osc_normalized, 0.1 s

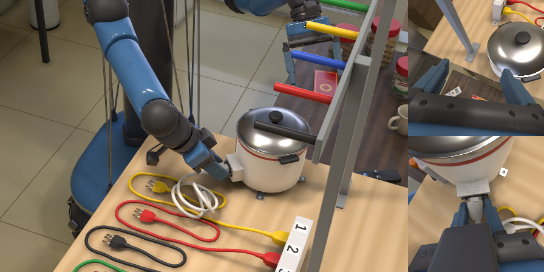R 623 48 48, -8 61 -79, 99 11 -2, 32. L 540 282 218, 72 3 -70, -27 -91 -31, 94. Camera 1685 -263 1094, -73 19 -65, 21 98 4

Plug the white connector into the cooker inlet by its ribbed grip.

[0.000, -0.025, -0.009, 0.000, 0.000, 0.000, 0.33, 0.002, -0.003, 0.000, 0.000, 0.000, 0.000, -1.00]
